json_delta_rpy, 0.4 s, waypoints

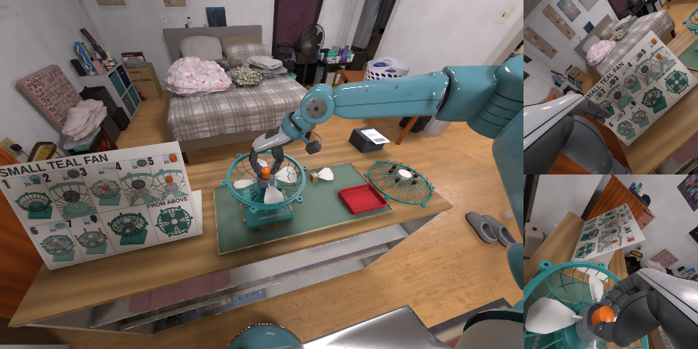R 509 -123 194, -1 -1 -100, 44 90 -1, 20, tips 16 29 124, 24 64 125, 7 64 126. L 301 426 317, 0 0 -100, -100 0 0, 96, tips 15 12 123, 21 -106 124, 4 -106 125. Base. Head -14 46. Camera 161 -20 547, 68 -17 -72, -25 -97 0

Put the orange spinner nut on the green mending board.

{"right": {"position": {"x": 0.1, "y": -0.4, "z": 0.1}, "rotation": {"roll": 0.4, "pitch": -0.1, "yaw": 46.2}, "grip": 0.06, "thumb": {"thumb_x": 0.8, "thumb_y": 18.8, "thumb_z": -6.0}, "index": {"index_x": -1.5, "index_y": -8.5, "index_z": -2.4}, "middle": {"middle_x": -0.4, "middle_y": -9.6, "middle_z": -3.6}}, "left": {"position": {"x": -0.6, "y": 0.2, "z": -0.4}}, "base": {"forward": 0.0, "left": 0.1, "turn_left": 0.0}}
